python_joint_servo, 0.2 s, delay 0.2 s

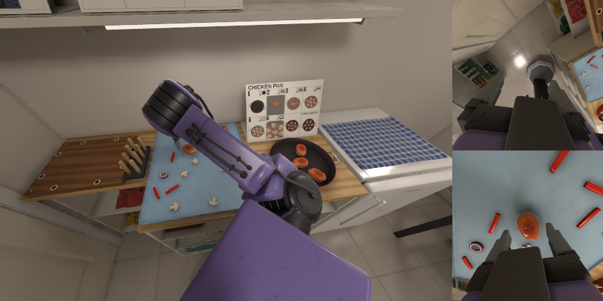R joints 121 -10 -34 80 60 -65 -9, 570 -378 61, 0 0 -100, -20 -98 0, 75. L joints 151 44 50 78 -2 -135 75, 492 320 405, 0 0 -100, 0 -100 0, 94. Torso joints 748. Base. Head -54 49. Camera 96 -63 611, 39 -54 -75, -81 -58 0
right.servo_j([2.106, -0.171, -0.597, 1.391, 1.048, -1.140, -0.161])
right.gripper.move(0.075)
left.servo_j([2.641, 0.760, 0.871, 1.360, -0.028, -2.360, 1.309])
left.gripper.move(0.094)
torso.move(0.748)
base.move(0.000, 0.000, 0.000)
head.move(-0.948, 0.849)

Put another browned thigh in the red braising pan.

right.servo_j([2.074, -0.162, -0.578, 1.415, 1.043, -1.071, -0.237])
base.move(0.000, 0.000, -0.001)
